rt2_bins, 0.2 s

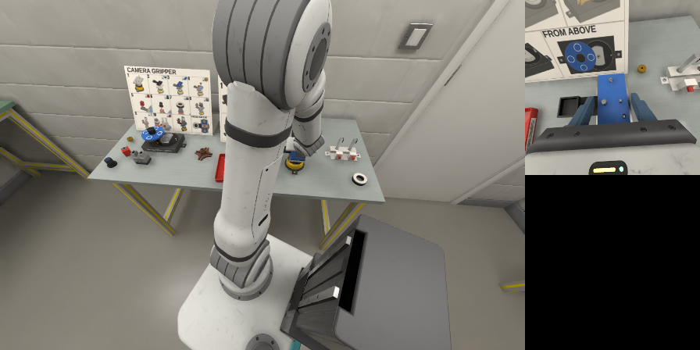R 90 -478 106, 27 -62 -74, -92 -39 -1, 66. Base. Head -62 52. Camera -41 84 632, 29 -54 -79, -88 -47 0

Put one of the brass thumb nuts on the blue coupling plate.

0 127 130 135 128 128 128 101 128 128 128 128 128
